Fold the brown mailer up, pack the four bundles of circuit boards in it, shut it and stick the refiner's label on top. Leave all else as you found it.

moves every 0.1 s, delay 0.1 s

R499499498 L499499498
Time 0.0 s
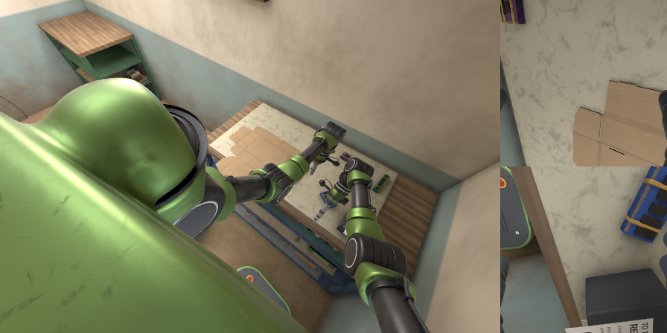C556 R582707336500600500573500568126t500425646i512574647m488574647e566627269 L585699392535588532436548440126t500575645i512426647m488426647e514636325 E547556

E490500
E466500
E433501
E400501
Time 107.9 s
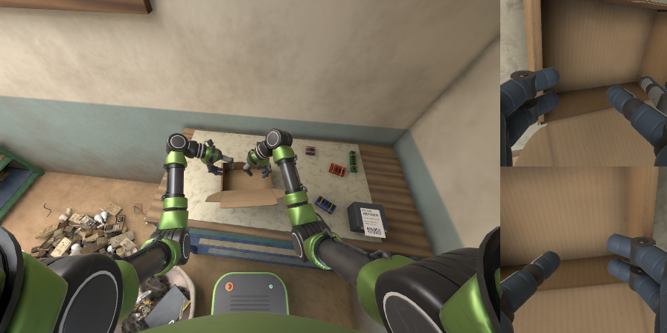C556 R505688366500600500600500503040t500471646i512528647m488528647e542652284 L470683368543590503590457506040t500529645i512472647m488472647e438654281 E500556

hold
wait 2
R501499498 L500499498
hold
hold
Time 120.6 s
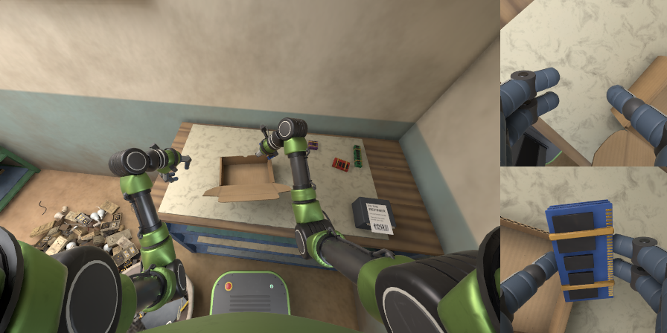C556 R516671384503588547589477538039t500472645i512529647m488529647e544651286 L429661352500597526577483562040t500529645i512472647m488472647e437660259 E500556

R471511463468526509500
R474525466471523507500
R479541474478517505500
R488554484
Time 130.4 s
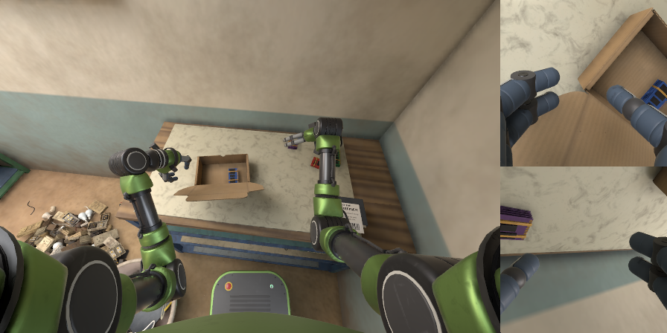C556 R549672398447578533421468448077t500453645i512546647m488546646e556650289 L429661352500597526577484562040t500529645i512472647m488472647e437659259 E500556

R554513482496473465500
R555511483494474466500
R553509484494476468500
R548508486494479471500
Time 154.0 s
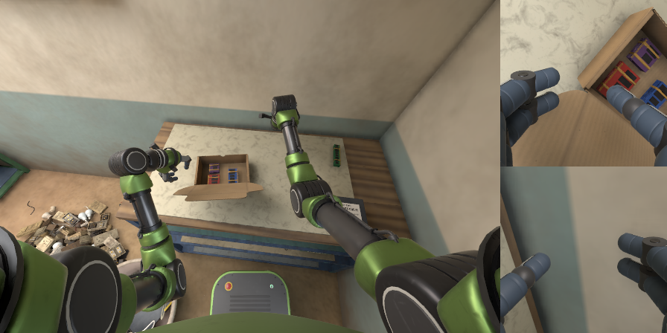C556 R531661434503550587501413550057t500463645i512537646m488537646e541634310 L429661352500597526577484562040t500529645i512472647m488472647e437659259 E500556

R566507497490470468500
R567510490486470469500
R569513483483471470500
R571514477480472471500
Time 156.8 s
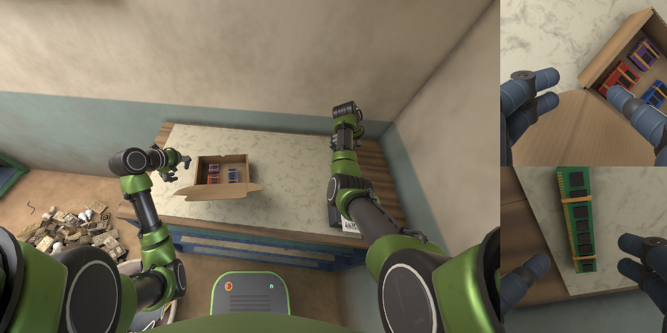C556 R607684401504599514403500525057t500463645i512537646m488537646e568630313 L429660352500597526577484562040t500529645i512472647m488472647e437659259 E500556

R500536498t500502500
R500534499t500505500i500496500m500496500
R500527499t500500501i500499500m500499500
R500519499
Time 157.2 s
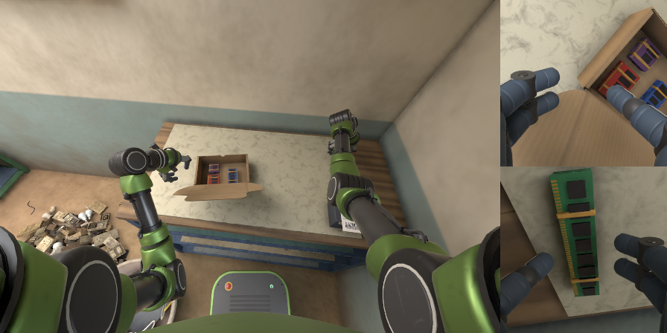C556 R607695400503599513403500524049t500467645i512533647m488533646e568629313 L429660352500597526577484562040t500529645i512472647m488472647e437659259 E500556

R500510498i500501500m500501500
Rt500499500
hold
hold
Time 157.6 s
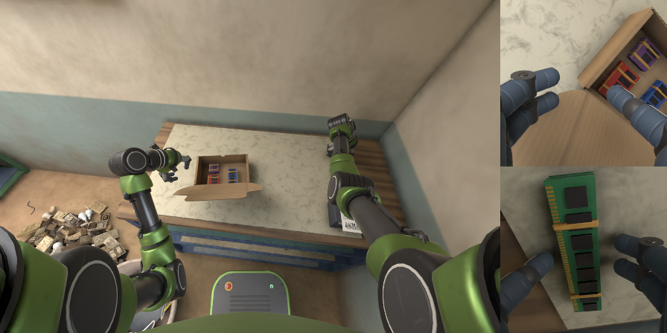C556 R607699400503599514403500524051t500465646i512534647m488533646e568629314 L429660352500597526577484562040t500529645i512472647m488472647e437659259 E500556

hold
Rt500505500i500495500m500495500
hold
Rt500505500i500495500
Rt500505500i500495500m500495500
Rt500505500i500495500m500495500
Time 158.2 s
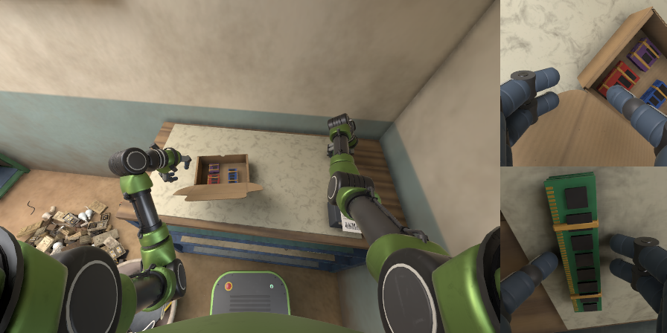C556 R607699400503599514403500524043t500469646i512530647m488529646e568629314 L429660352500597526577484562040t500529645i512472647m488472647e437659259 E500556

Rt500506500i500495500
Rt500506500i500495500m500496500
Rt500505500i500495500m500496500
Rt500506500i500495500m500496500
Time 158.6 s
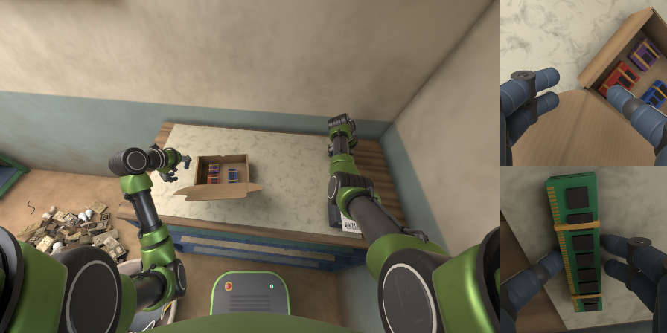C556 R607699400503599514403500524031t500476646i512524647m488524646e568629314 L429660352500597526577484562040t500529645i512472647m488472647e437659259 E500556

Rt500501500i500498500m500496500
Rt500504498i500497499m500498499
Rt500510496i500493498m500493498
Rt500516493i500488496m500489496
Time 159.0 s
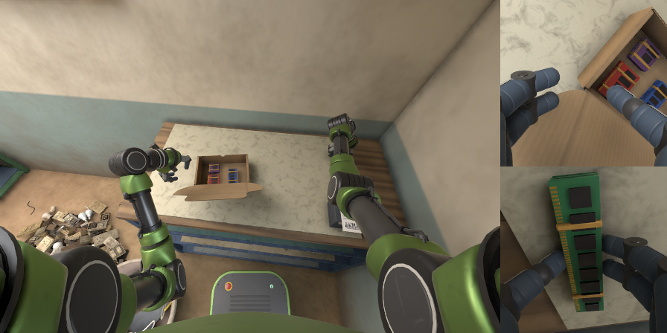C556 R607699400503599514403500524027t500478646i512522647m488522646e568629314 L429660352500597526577484562040t500529645i512472647m488472647e437659259 E500556

Rt500516494i500487496m500488496
R500496499
R500490499
R500481499
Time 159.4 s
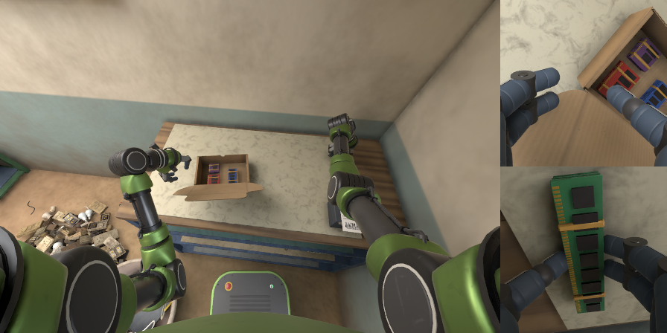C556 R607699400503599514403500524025t500480644i512522647m488522646e568629314 L429660352500597526577484562040t500529645i512472647m488472647e437659259 E500556

R500470499
R499469499
R499477498
hold
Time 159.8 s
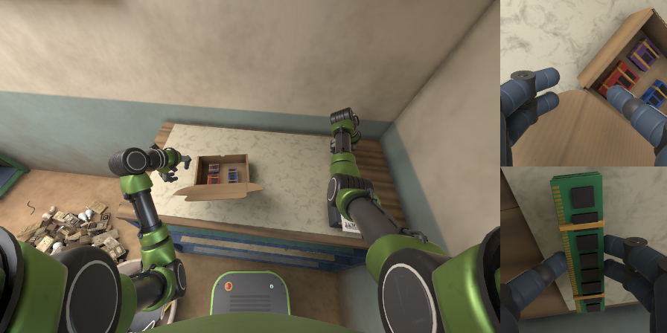C556 R607690400503599514403500524025t500480644i512522647m488522646e568630313 L429660352500597526577484562040t500529645i512472647m488472647e437659259 E500556

hold
R500498499
hold
R500498499
R500494499e501493502 L499495499e500495501
R500486499e501484502 L499487499e500487501
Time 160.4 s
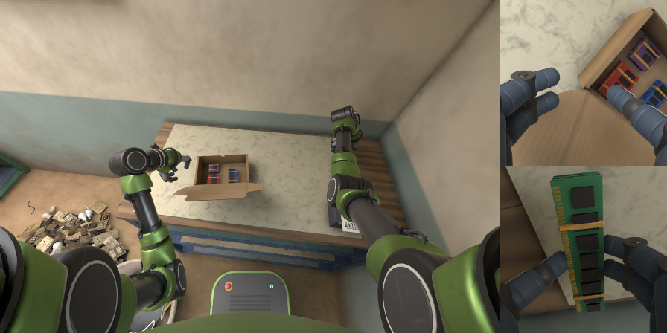C556 R607689400503599514403500524025t500480644i512522647m488522646e568630313 L429660352500597526577484562040t500529645i512472647m488472647e437659259 E500556

R500476499e500476502 L500476499e499478502
R499468498e500471502 L500469499e499473504
R499465498e500470502 L500466498e499471504
R499466498e500470502 L499467498e499471504
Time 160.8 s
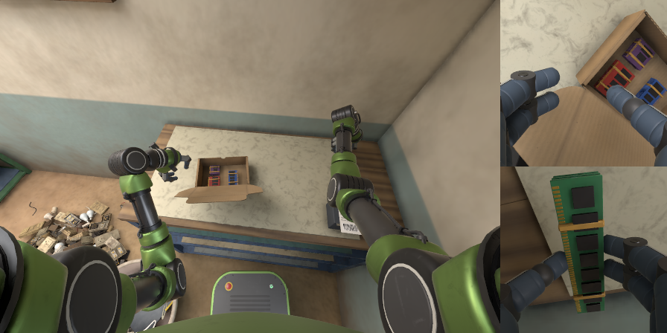C556 R607688400503599514403500524025t500480644i512522647m488522646e568630312 L429660352500597526577484562040t500529645i512472647m488472647e436659259 E500556

R500470499e501470502 L499470499e499472502
R500476499e501470502 L500477499e500473499
Re501477502 L500486499e501480497
Rt500514496i500486495m500487496
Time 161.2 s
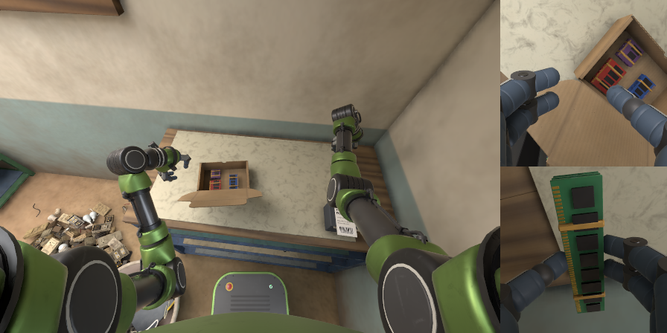C556 R607688400503599514403500524025t500480644i512522647m488522646e568630313 L429659352500597526577484562040t500529645i512472647m488472647e436659260 E500556

hold
hold
hold
R482499503500494501500
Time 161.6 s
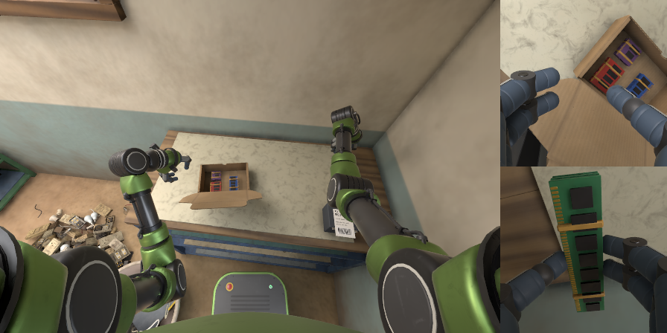C556 R607689400503599514403500524025t500480645i512521646m488522646e568630313 L429661352500597526577484562040t500529645i512472647m488472647e437659259 E500556

R463500507500488502500
R441501510499481503500
R428501511499476504500
R419501510499473504500
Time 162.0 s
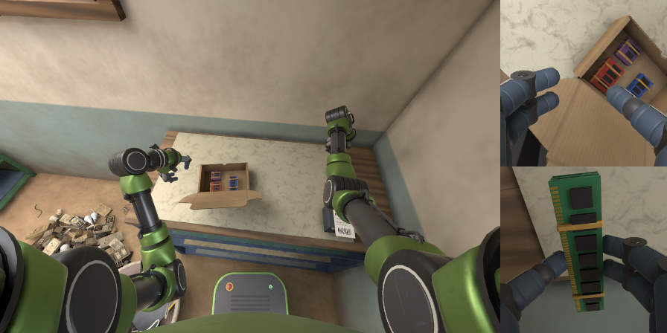C556 R598690402500599513401498514025t500480645i512521646m488521646e564632312 L429661352499597526577484562040t500529645i512472647m488472647e436659259 E500556

R415502507499471504500
R413502503499471503500
R413501499499470503500
R413501495499470502500
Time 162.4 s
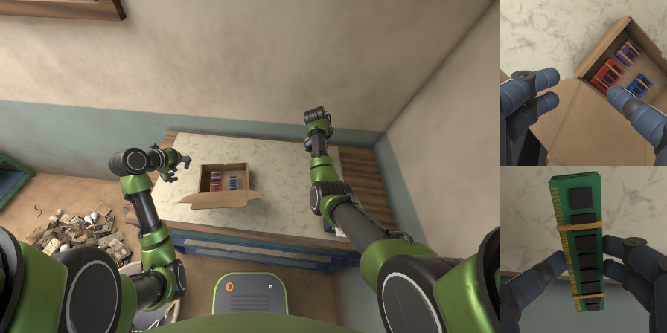C556 R571691405492599511402494483025t500480645i512521646m488521646e554635310 L429661352500597526577484562040t500529645i512472647m488472647e437659259 E500556

R413500491500469502500
R413500487500469502500
R414499483500469502500
R415499479500469502500
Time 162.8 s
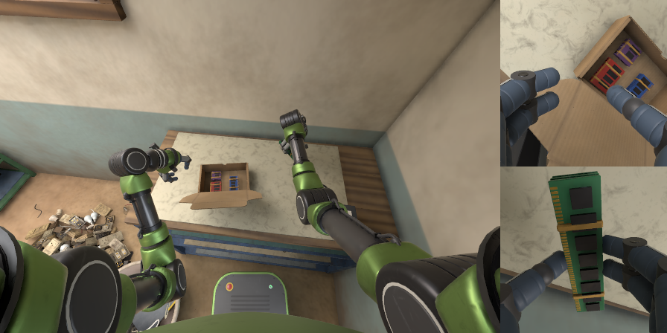C556 R543691404488599506413492450025t500480645i512521646m488521646e544639305 L429661352500597526577484562040t500529645i512472647m488472647e437659259 E500556

R416498476501468501500
R418498472502468501500
R419497468502468501500
R421497464502468501500
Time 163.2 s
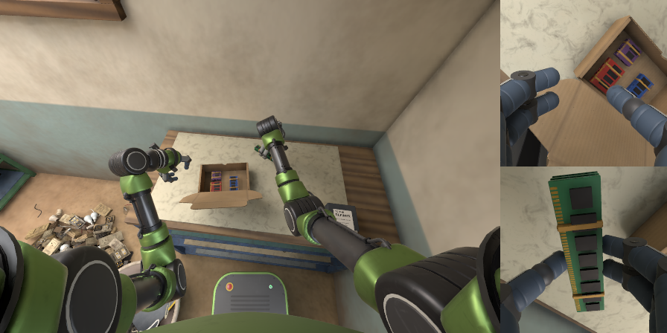C556 R515691397485599502437492423025t500480645i512521646m488521646e536642299 L429661352500597526577484562040t500529645i512472647m488472647e437659259 E500556

R422496461503468500500
R424496457504467500500
R426497454504467500500
R430503452504468500500
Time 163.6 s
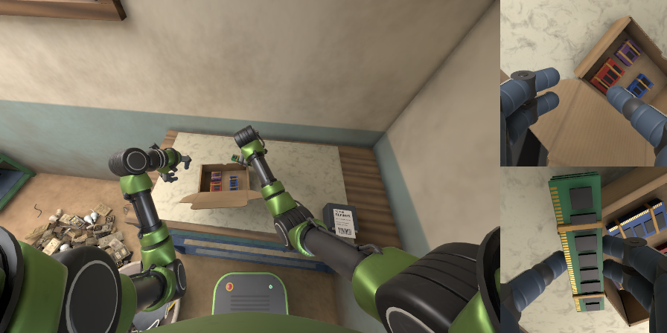C556 R489690385486599500468495405025t500480645i512521646m488521646e529645291 L429661352500597526577484562040t500529645i512472647m488472647e437659259 E500556

R438512455504471500500
R457529467503479501500
R477544481502489501500
R493549492501496501500
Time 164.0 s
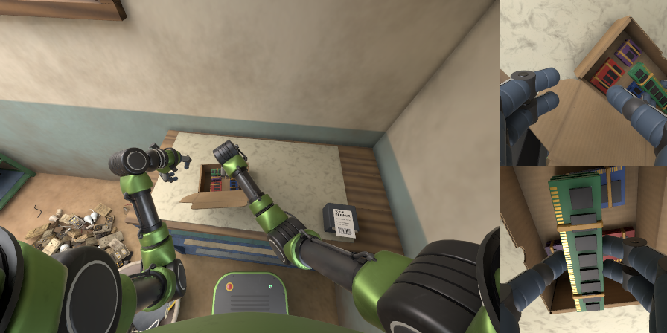C556 R468694371487599499502499400025t500480645i512521646m488521646e525648284 L429661352500597526577484562040t500529645i512472647m488472647e437659259 E500556

R500545497
R502529498
R501515499
R501504499
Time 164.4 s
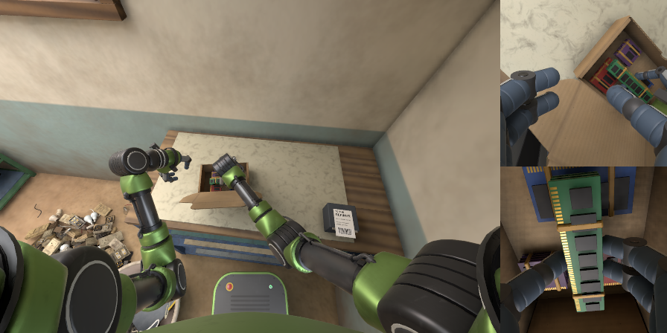C556 R465709369486599499505500400025t500480645i512521646m488521646e525649282 L429661352500597526577484562040t500529645i512472647m488472647e437659259 E500556

hold
hold
hold
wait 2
R502499499
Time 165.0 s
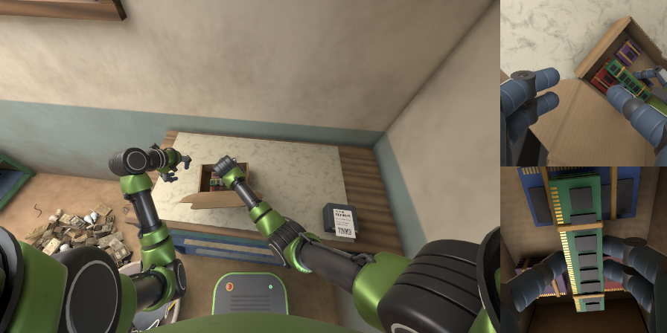C556 R465710369486599500505500400025t500480645i512521646m488521646e525649282 L429661352500597526577484562040t500529645i512472647m488472647e437659259 E500556

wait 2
R502499499t500507498i500494498m500494498
Rt500499500i500499500m500499500
Rt500499500i500501500m500502500
Rt500498500i500503500m500503500
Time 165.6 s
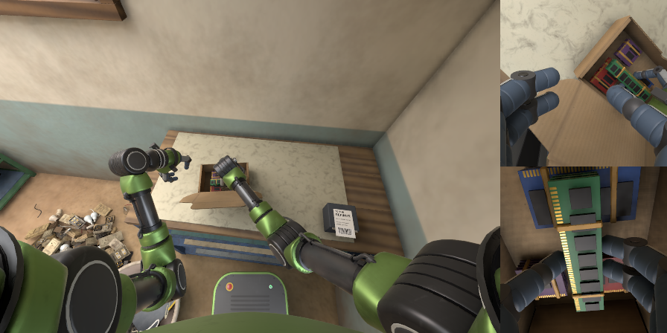C556 R466710369486599500505500400027t500478646i512522646m488522646e525649282 L429661352500597526577484562040t500529645i512472647m488472647e437659259 E500556

Rt500497500i500504500m500504500
Rt500494500i500505500m500505500
Rt500495500i500503500m500503500
hold
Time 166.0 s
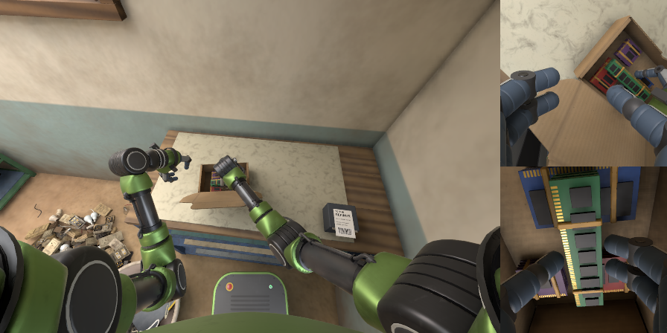C556 R466710369486599500505500400036t500473646i512526647m488527647e525649282 L429661352500597526577484562040t500529645i512472647m488472647e437659259 E500556

hold
hold
R501495499
R501488499
R501476499
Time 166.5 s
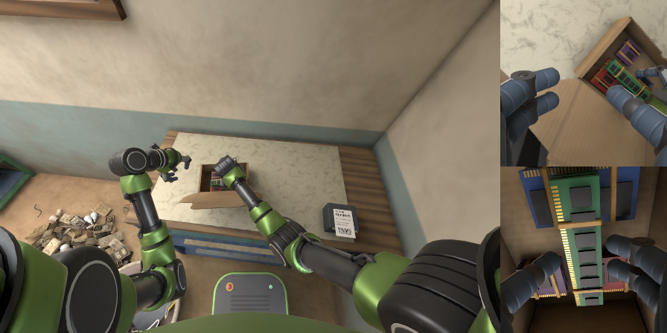C556 R466710369486599500505500400039t500471646i512527646m488527647e525649282 L429661352500597526577484562040t500529645i512472647m488472647e437659259 E500556

R501463499
R501454499
R501449499
R501456499
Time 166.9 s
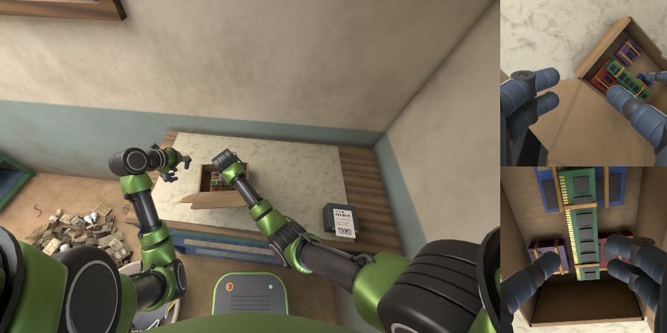C556 R466698369486599500505500400039t500471646i512527646m488527646e525649282 L429661352500597526577484562040t500529645i512472647m488472647e437659259 E500556

R501472499
R501487498
hold
hold
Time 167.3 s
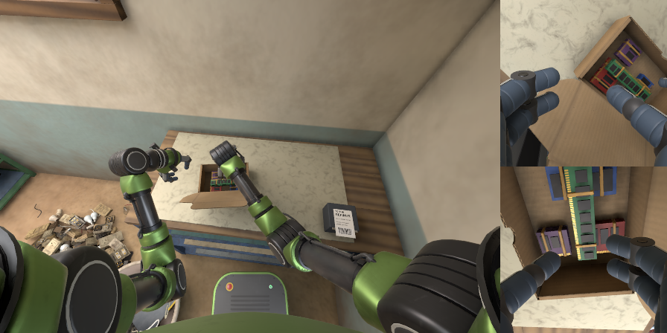C556 R466689369486599500505500400039t500471646i512527646m488527646e525649283 L429661352500597526577484562040t500529645i512472647m488472647e437659259 E500556

hold
R501499499
R501495499e500495501 L501495499e500495501
R501487499e500487501 L501487499e500488501
R501477499e499479502 L501477499e499479502
R501469499e499473502 L501469499e499474504
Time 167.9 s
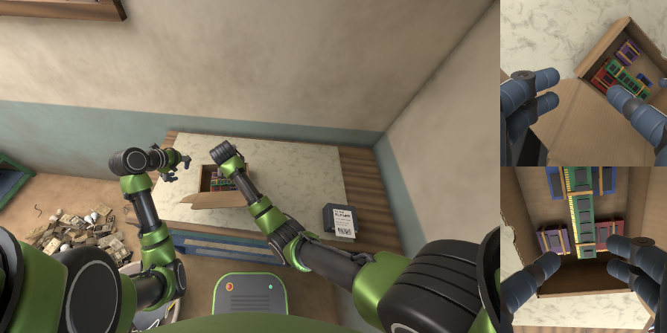C556 R466689369486599500505500400039t500471646i512527646m488527646e525649283 L429661352500597526577484562040t500529645i512472647m488472647e437659259 E500556

R501467499e499471502 L501466499e499472504
R501467499e499471502 L501467499e499471504
R501470499e499471502 L501470499e499472502
R501472499e500472501 L501472499e500472501
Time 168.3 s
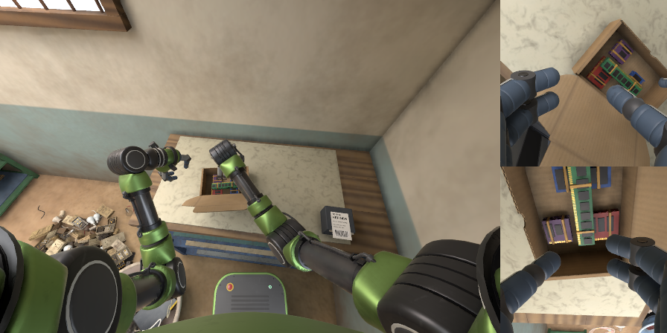C556 R466687369486599500505500400039t500471646i512527646m488527646e524648283 L429659352500597526577484562040t500529645i512472647m488472647e437659260 E500556

R501476499e500472501 L501476499e501473498
R501484499e501478500 L501483498e501478496
hold
hold
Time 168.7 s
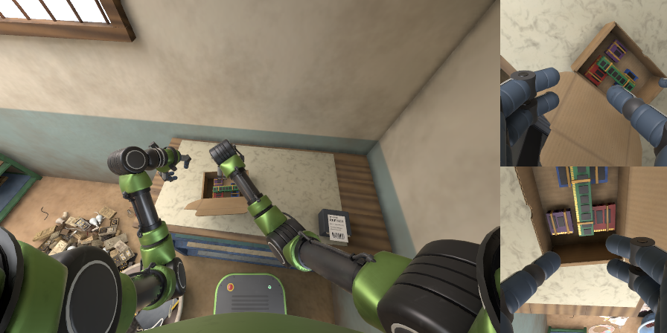C556 R466688369486599500505500400039t500471646i512527646m488527646e525648283 L429660352500597526577484562040t500529645i512472647m488472647e437659260 E500556

L502499499
hold
hold
hold
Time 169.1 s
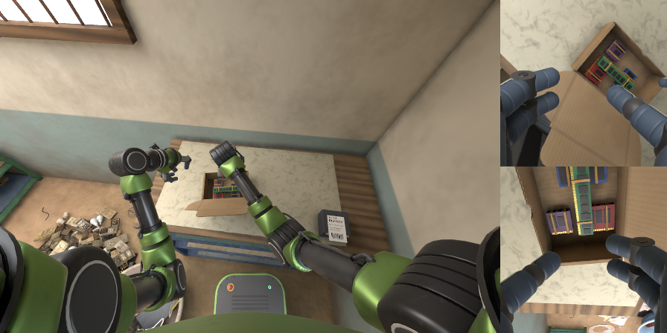C556 R466689369486599499505500400039t500471646i512527646m488527646e525648283 L429661352500597526577484562040t500529645i512472647m488472647e437660259 E500556

B500502501
B501511504
B503524508
B505537512
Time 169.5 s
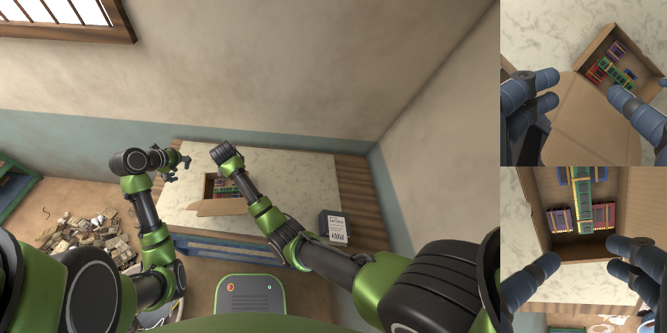C556 R465689369486599500505500400039t500471646i512527646m488527646e523648283 L429660352499597526577484562040t500529645i512472647m488472647e436659259 E500556

B505544514
B505544514
B504536512
B503523508
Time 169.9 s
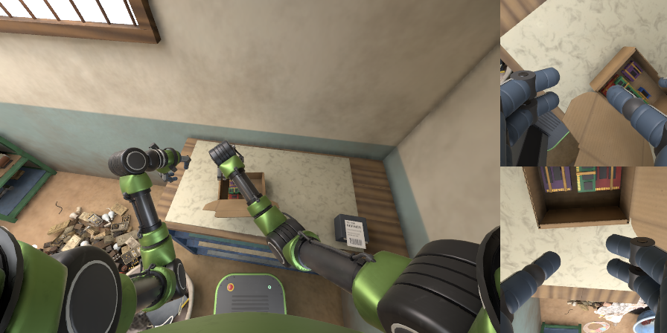C556 R465689369486599499505500400039t500471646i512527646m488527646e525648283 L429661352500597526577484562040t500529645i512472647m488472647e438659259 E500556

hold
hold
R509498498
hold
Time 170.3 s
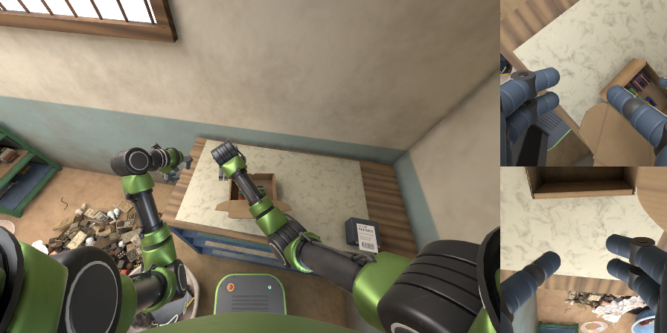C556 R468689369486599500505500400039t500471646i512527646m488527646e528649282 L431661352500597526577484562040t500529645i512472647m488472647e440660259 E500556

hold
hold
hold
hold
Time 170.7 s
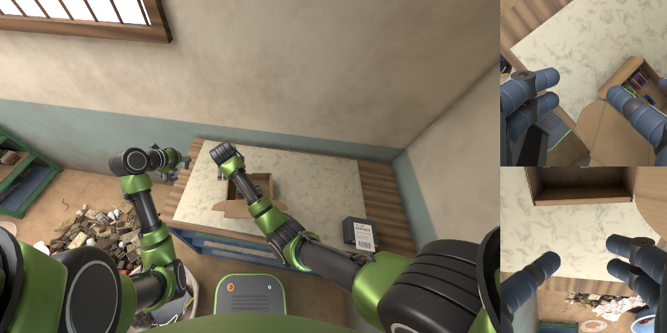C556 R465689369486599499505500400039t500471646i512527646m488527646e524648283 L429661352500597526577484562040t500529645i512472647m488472647e437659259 E500556

hold
hold
hold
hold
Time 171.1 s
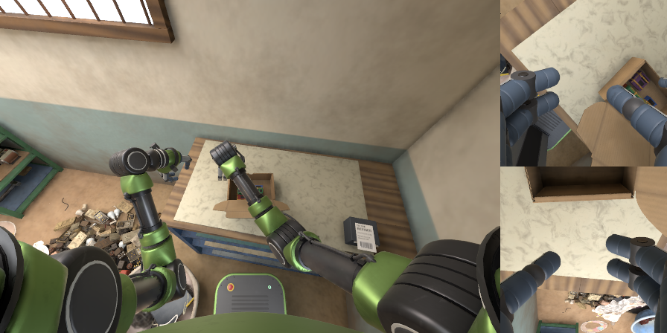C556 R466689369486599500505500400039t500471646i512527646m488527646e525649283 L430661352500597526577484562040t500529645i512472647m488472647e437659259 E500556

hold
R500502499497506505500t500502500i500499500m500499500 L500503499499501499500t500495500i500505500m500505500
R502503499493513511500t500505499i500497500m500497500 L502507499498501497500
R505505499489521518500t500504500 L503509499497502496500i500505500m500505500
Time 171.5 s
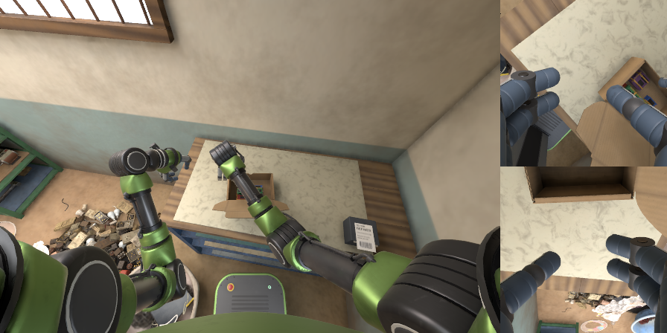C556 R466689369485599499504500400038t500472646i512527646m488527646e525649283 L429661352500597526577484562038t500528645i512473647m488473647e437659259 E500556

R506505500486526522500t500504499i500497499m500497499 L504510500497502496500t500494499i500505499m500505499
R506503502485530524500t500510497i500492498m500492498 L504510500497502496500t500499500i500501500m500501500
R505501505484532524500t500502500i500499500m500499500 L503511500497502496500t500501500
R506499507483533524500t500506499i500496500m500496500 L502511500497502496500
